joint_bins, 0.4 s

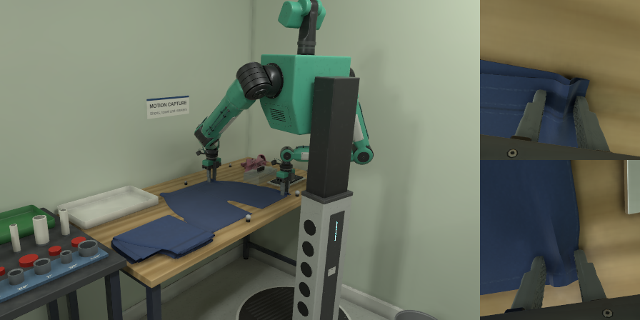R joints -9 28 -42 114 14 -89 34, 281 -156 14, -1 0 -100, 23 -97 0, 32. L joints 49 4 -68 44 49 -71 52, 662 60 15, 1 0 -100, 25 -97 0, 31. Torso joints 851. Base. Camera -1025 1128 702, 77 -58 -27, -59 -80 3

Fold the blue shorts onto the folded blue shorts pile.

128 126 126 128 125 127 129 44 127 131 128 131 128 128 128 42 128 128 128 128
